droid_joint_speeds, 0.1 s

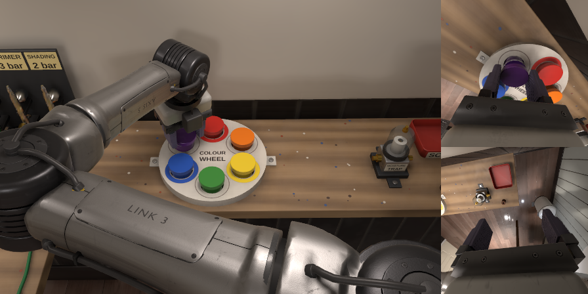R joints 112 37 -87 107 -69 100 -107, 459 -139 310, 0 0 -100, 0 -100 0, 94. L joints 91 71 -102 104 -98 76 -117, 493 437 56, 10 6 -99, 47 -88 0, 48. Torso joints 459. Base. Camera -66 379 637, 66 -2 -75, -4 -100 -1

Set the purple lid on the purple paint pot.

[0.00, 0.00, 0.00, 0.00, 0.00, 0.00, 0.00, 0.00, -0.02, -0.05, -0.01, -0.08, 0.02, 0.02, -0.03, 0.51, 0.000, 0.000, 0.000, 0.00]
